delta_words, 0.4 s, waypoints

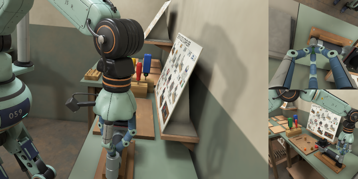R -25 306 400, 0 100 0, 25 0 97, 8, tips 0 -12 146, 10 6 147, -10 6 146. Base. Camera 466, 3 37 93, 100 -8 0

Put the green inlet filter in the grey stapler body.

R down 6 close 8t500508496i489494494m511494494 B500500500
